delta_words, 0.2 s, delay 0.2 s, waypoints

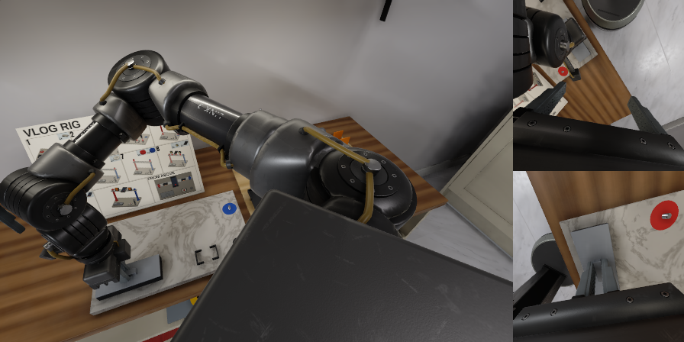R -314 559 213, 0 100 -1, -34 1 94, 13. L -419 329 148, 0 100 0, -47 0 -88, 110. Base. Head -62 45. Camera 614, 0 71 70, 100 0 0

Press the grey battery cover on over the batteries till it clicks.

R down 10 tipaway 0 close 13 L right 1 near 1 B500500500 E500500
